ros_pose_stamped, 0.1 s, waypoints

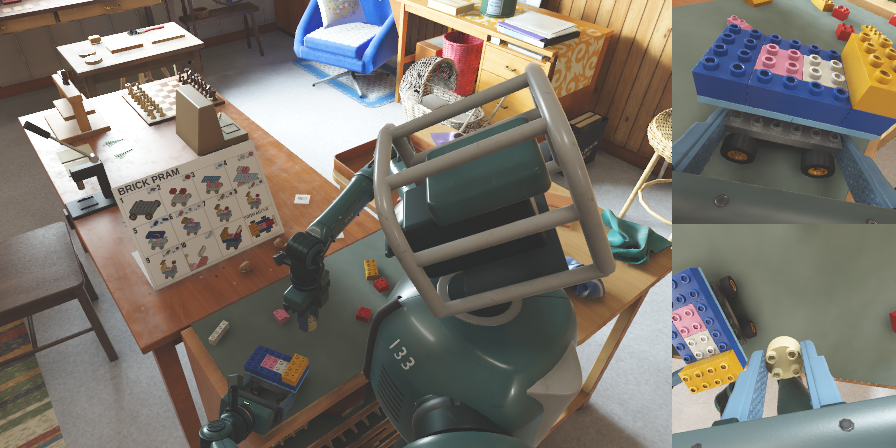R 292 -300 152, 1 0 -100, -46 -89 -1, 30. L 369 -193 39, -31 -85 -44, -94 34 1, 95. Base. Camera 169 450 1055, 6 -77 -64, -100 -7 -1
right_pose: {position: {x: 0.2922, y: -0.3002, z: 0.1522}, orientation: {x: -0.972, y: 0.236, z: -0.002, w: 0.003}}
right_gripper: {position: 0.0304}
left_pose: {position: {x: 0.3686, y: -0.1928, z: 0.0391}, orientation: {x: 0.488, y: -0.692, z: 0.302, w: 0.437}}
left_gripper: {position: 0.0948}
base: {forward: 0.0000, left: 0.0000, turn_left: 0.000}

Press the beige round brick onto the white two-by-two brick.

right_pose: {position: {x: 0.3246, y: -0.2310, z: 0.1659}, orientation: {x: -0.981, y: 0.194, z: -0.002, w: 0.002}}
right_gripper: {position: 0.0216}
left_pose: {position: {x: 0.3685, y: -0.1919, z: 0.0353}, orientation: {x: 0.490, y: -0.696, z: 0.302, w: 0.430}}
left_gripper: {position: 0.0830}
base: {forward: 0.0001, left: 0.0001, turn_left: 0.000}
